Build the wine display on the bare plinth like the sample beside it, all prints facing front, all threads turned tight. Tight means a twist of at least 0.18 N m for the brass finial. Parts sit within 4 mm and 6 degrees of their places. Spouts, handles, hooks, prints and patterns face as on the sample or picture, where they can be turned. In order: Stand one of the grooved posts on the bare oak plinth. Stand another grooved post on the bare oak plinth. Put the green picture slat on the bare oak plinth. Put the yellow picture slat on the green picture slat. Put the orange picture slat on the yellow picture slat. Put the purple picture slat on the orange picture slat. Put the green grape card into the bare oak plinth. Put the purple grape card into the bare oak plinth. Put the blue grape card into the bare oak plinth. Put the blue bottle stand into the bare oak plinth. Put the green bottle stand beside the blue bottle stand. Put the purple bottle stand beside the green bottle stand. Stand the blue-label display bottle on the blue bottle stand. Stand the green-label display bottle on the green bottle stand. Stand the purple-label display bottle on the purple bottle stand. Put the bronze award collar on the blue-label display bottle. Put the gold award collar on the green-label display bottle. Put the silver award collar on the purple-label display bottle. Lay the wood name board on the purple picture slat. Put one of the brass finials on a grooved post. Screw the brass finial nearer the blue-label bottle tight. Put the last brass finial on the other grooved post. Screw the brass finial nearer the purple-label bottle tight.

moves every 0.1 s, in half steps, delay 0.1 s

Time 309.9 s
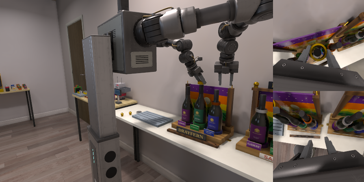C511 R623541478517594529586500449041e612457400 L613548534556582509516500401052e546470577

L499574501
L499574499
L499570499
L499564499
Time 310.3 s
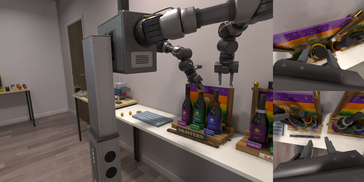C511 R624541479517594529586500449041e612457400 L613563534556582509516500401052e546480576

L499546501
L500526500
L499510499
hold
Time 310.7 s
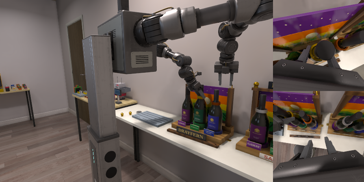C511 R624541479517594529586500449041e612457400 L613571534557582509516500401052e545485575

hold
hold
L500504500499500501514
hold
hold
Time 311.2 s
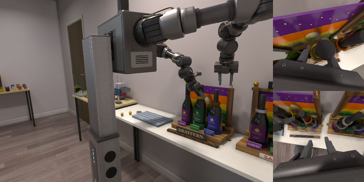C511 R623540478517594529586500449041e612457400 L613571534556582509516500401059e545485575

hold
L500498500
hold
hold
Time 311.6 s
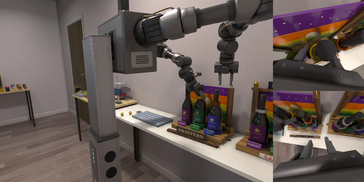C511 R624541478517594529586500449041e612457400 L613572534556582509516500401066e545485575

hold
L494492500e501488501
L484476499
L469456501500498500500
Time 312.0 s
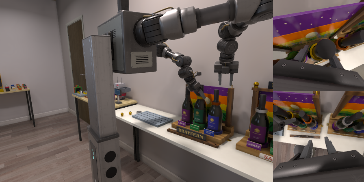C511 R624541479517594529586500449041e612457400 L611568533556582509516500401066e545483576

L456436508500494500500
L447426527500488500500
L443420545500480500500
L442418561500474500500e489418526
